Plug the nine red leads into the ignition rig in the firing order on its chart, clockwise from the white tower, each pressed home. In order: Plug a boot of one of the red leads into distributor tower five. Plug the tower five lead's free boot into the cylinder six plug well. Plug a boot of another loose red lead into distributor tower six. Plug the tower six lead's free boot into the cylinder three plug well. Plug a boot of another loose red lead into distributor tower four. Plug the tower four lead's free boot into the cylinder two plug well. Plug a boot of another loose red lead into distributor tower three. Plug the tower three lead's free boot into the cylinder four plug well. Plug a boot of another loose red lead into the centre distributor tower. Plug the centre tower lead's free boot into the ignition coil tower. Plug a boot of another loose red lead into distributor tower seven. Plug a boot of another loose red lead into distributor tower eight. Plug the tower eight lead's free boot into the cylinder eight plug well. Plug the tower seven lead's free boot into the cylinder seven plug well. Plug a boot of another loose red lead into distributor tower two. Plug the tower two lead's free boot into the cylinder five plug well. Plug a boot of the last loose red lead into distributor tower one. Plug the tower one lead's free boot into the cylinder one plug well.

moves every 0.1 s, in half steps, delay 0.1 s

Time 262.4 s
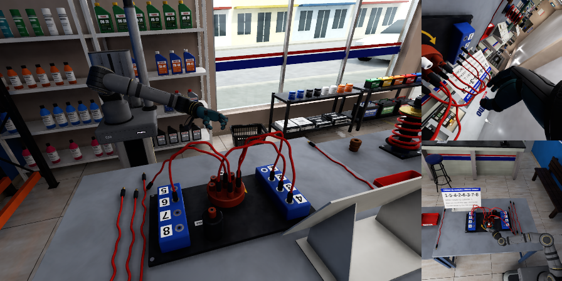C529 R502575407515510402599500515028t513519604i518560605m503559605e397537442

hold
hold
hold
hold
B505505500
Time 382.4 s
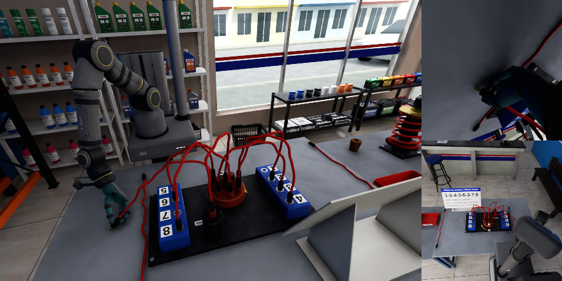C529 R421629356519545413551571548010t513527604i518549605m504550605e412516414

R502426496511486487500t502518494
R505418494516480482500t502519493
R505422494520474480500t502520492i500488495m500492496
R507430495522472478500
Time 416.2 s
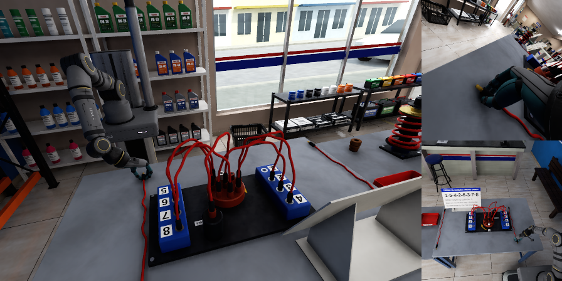C529 R425632414501599511596496528014t513524604i517550606m503550605e378527443

Rt502518494i500489495m501496498
Rt502524491i499486494m501493497
Rt502522491i499486494
Ri499485494m500492497
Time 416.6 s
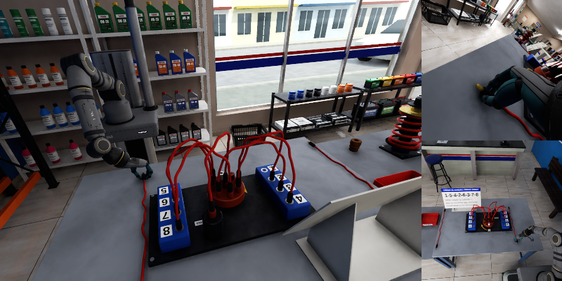C529 R425632414501599511596496528010t513527604i517549605m504550604e378527443

R498498500
hold
hold
hold
hold
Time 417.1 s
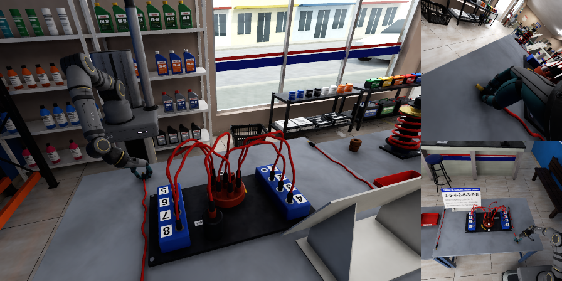C529 R425632414501599511596496528010t513527604i518549605m504550605e378527443

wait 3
R496472500501500490500
R494446499502498478500
R490424499499498468500
R490418499498496462500
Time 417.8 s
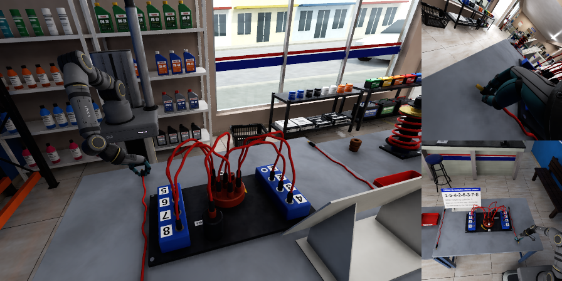C529 R425626414509599512595488529010t513527604i518549605m504550605e376525444

R488420499497496457500
R488424499495494455500e446490516
R486430498495494455500t503521492
R486434498493492455500
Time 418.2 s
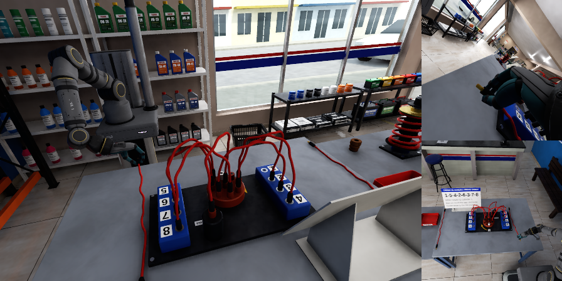C529 R424611414535593509588464532010t513527604i518549605m504550605e367521448

R486436496493490457500
R488438497491490457500
R488438497491490457500
R488436497489488457500
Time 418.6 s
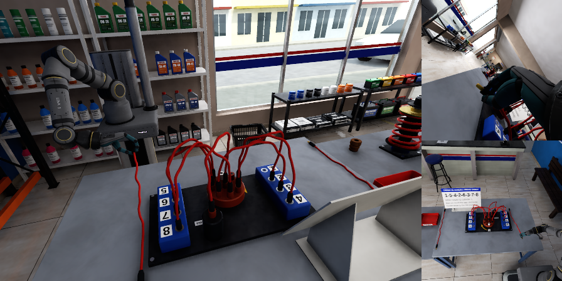C529 R422599413558581507573444539010t513527604i518549605m504550605e359521450

R488434497488486459500
R488432497486486460500e472514501
R488432497484486460500
R489428495482486460500
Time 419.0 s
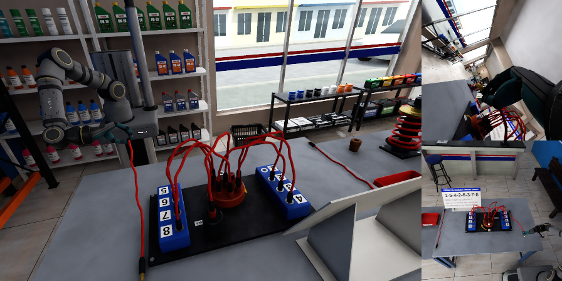C529 R420586413577564507552431550010t514527604i518549605m504550605e355522451

R489426495482484462500
R489424495480484464500
R489422495478484465500
R490420495476484465500
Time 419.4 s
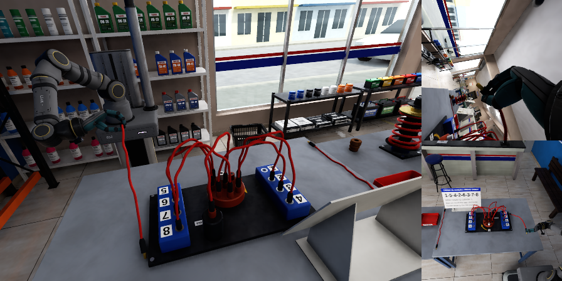C529 R419571412589544509530428563010t514526604i518549605m504549605e352524451

R496418498473488467500
R508416501471494469500
R528418505471504471500
R547424511473514475500e503464530
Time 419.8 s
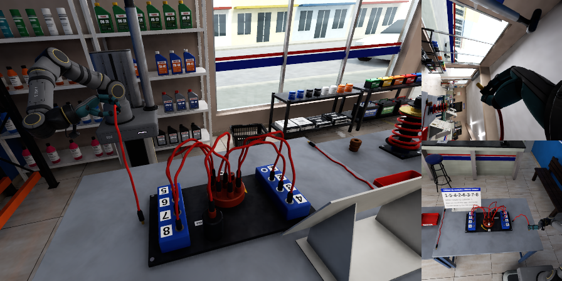C529 R419555412596527508511436576010t515526604i518549605m504549605e351523452

R567438515476526481500e505454543
R578454519481536488500
R584474521487542493500
R586486521492544497500
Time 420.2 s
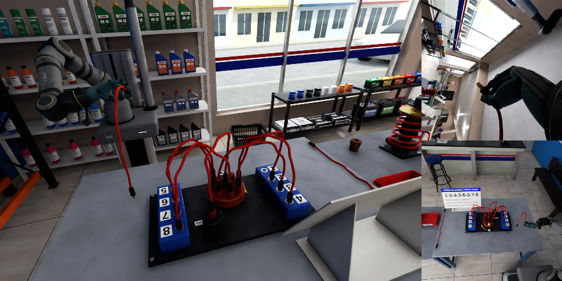C529 R432544414598516488518447583010t515526604i518549605m504548604e353515459

R586496521496544500500
R584502521498546500500t499522492
R584508521498546500500
R584514521498546502500
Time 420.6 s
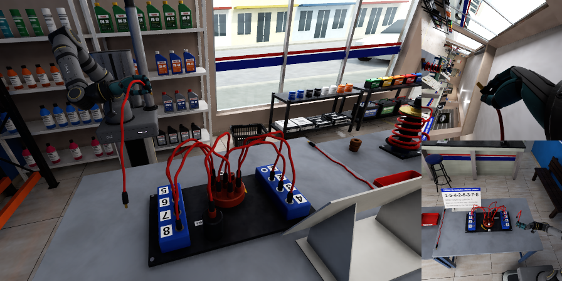C529 R448543417591514461540449576010t515526604i518549605m504548604e359506469

R584520521498546502500e537480530
R582526521498546502500e535488514
R582532521498546500500e531498493
R582540519498546502500
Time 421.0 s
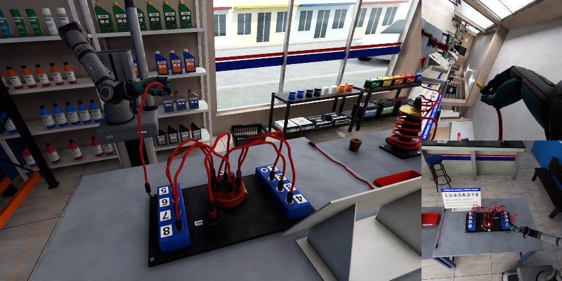C529 R463546420576513436560450562010t515526604i518549605m504548604e366502474

R584554519500546502500t498522491
R582568519500544504500
R581588515499544508500
R578602508495542513500
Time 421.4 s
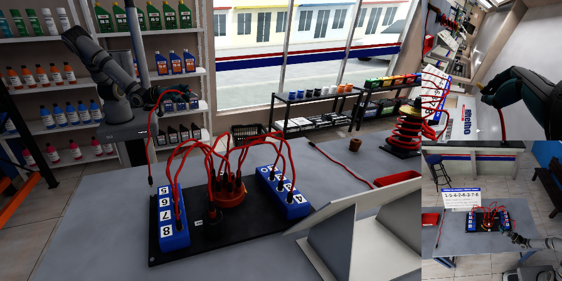C529 R478556423555512417575450543010t514526604i518549605m504549604e374506465

R566612501491534525500
R553612492488526533500e589570455
R541602478486518539500e570558471
R536594464486512541500e558552480
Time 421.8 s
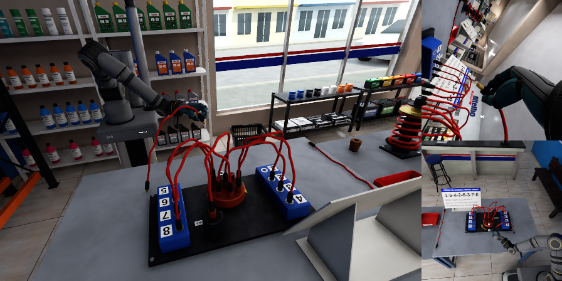C529 R490576422535513407589465529010t513527604i518549605m504549605e392519452

R542584444486510539500e556550488
R552574427488512535500e557558490
R564560414491514527500e559564492
R570546407496514522500e559570496
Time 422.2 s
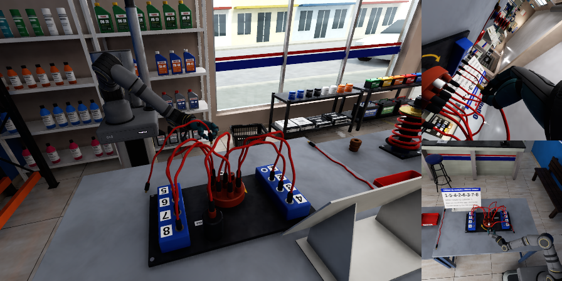C529 R498591411524511404597490523010t513527604i518549605m504549605e403529449

R567538405496512514500
R558532410497510510500
R544528424
R531522441500502504500
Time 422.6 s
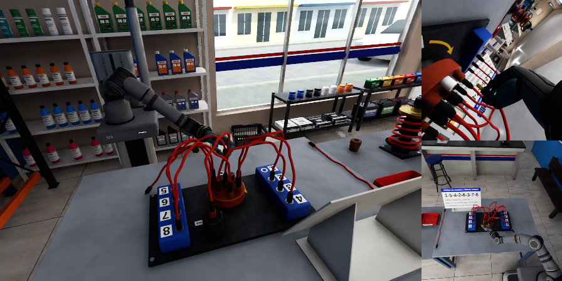C529 R510598394516510402599499515010t513527604i518549605m504549605e413543449

R516514464
hold
R500502496500500500500
R498500500
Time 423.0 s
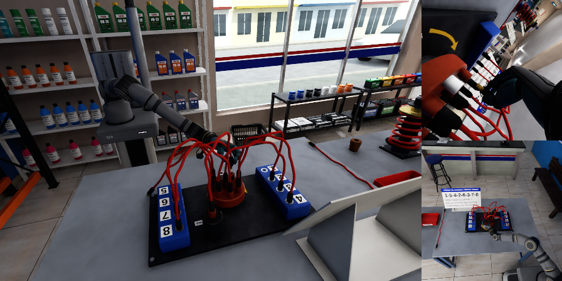C529 R513600388515510402599500515010t513527604i518549605m504549605e417550449

hold
hold
hold
hold
